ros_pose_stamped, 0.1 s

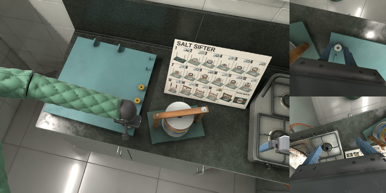R 548 -424 304, 0 0 -100, 0 100 0, 110. L 579 137 65, 0 0 -100, 3 100 0, 40. Camera 333 3 1088, 37 9 -93, 24 -97 0
right_pose: {position: {x: 0.5485, y: -0.4236, z: 0.3039}, orientation: {x: 0.000, y: -1.000, z: 0.000, w: 0.001}}
right_gripper: {position: 0.1100}
left_pose: {position: {x: 0.5791, y: 0.1375, z: 0.0651}, orientation: {x: -0.017, y: -1.000, z: 0.000, w: 0.000}}
left_gripper: {position: 0.0398}

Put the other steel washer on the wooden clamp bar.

right_pose: {position: {x: 0.5483, y: -0.4236, z: 0.3039}, orientation: {x: 0.000, y: -1.000, z: 0.000, w: 0.001}}
left_pose: {position: {x: 0.5787, y: 0.1375, z: 0.0620}, orientation: {x: -0.017, y: -1.000, z: 0.000, w: 0.000}}
